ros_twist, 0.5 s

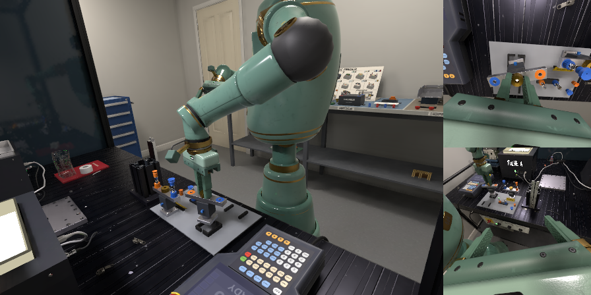R 321 -109 295, 23 82 -53, 97 -19 13, 110. L 257 402 128, 0 0 -100, 68 -73 0, 23. Base. Camera 109 954 450, 15 -93 -33, -99 -13 -8

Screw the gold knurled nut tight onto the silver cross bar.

right_twist: {linear: {x: 0.000, y: 0.000, z: 0.000}, angular: {x: 0.00, y: 0.00, z: 0.00}}
right_gripper: {position: 0.110}
left_twist: {linear: {x: -0.002, y: 0.004, z: -0.013}, angular: {x: 0.01, y: 0.00, z: -0.35}}
left_gripper: {position: 0.001}
cmd_vel: {linear: {x: 0.000, y: 0.000}, angular: {z: 0.000}}
